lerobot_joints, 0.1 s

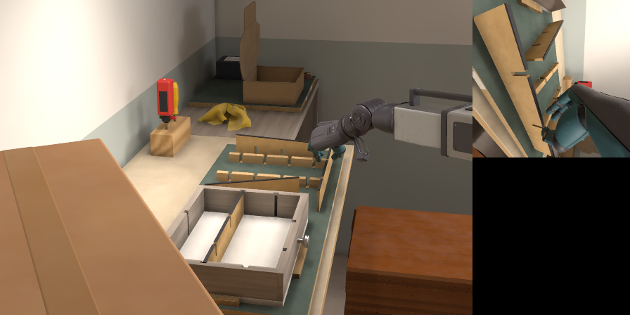R joints 54 84 114 -4 -31 -55, 469 -628 99, -18 -67 -72, 97 -22 -4, 22, tips 13 30 122, 21 70 124, 4 65 123, -9 31 78, -18 32 71. Torso joints 660. Base. Camera 736 1090 745, -2 -94 -35, -100 2 -1
{"j1.pos": 54.2, "j2.pos": 83.9, "j3.pos": 114.3, "j4.pos": -3.5, "j5.pos": -30.7, "j6.pos": -55.4, "grip.pos": 24, "thumb_x.pos": 13.0, "thumb_y.pos": 30.1, "thumb_z.pos": 122.1, "index_x.pos": 21.3, "index_y.pos": 69.6, "index_z.pos": 123.6, "middle_x.pos": 4.3, "middle_y.pos": 64.9, "middle_z.pos": 122.8, "ring_x.pos": -8.5, "ring_y.pos": 31.4, "ring_z.pos": 78.5, "little_x.pos": -18.5, "little_y.pos": 32.0, "little_z.pos": 71.0, "t1.pos": 660.1, "forward.pos": 0.0, "left.pos": 0.0, "turn_left.pos": 0.0}

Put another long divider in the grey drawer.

{"j1.pos": 54.1, "j2.pos": 82.4, "j3.pos": 119.0, "j4.pos": -3.9, "j5.pos": -29.1, "j6.pos": -54.9, "grip.pos": 24, "thumb_x.pos": 12.6, "thumb_y.pos": 29.9, "thumb_z.pos": 122.0, "index_x.pos": 21.2, "index_y.pos": 68.9, "index_z.pos": 124.1, "middle_x.pos": 4.0, "middle_y.pos": 64.7, "middle_z.pos": 122.2, "ring_x.pos": -8.6, "ring_y.pos": 31.4, "ring_z.pos": 77.8, "little_x.pos": -18.1, "little_y.pos": 32.2, "little_z.pos": 70.6, "t1.pos": 660.1, "forward.pos": -0.1, "left.pos": 0.1, "turn_left.pos": 0.0}
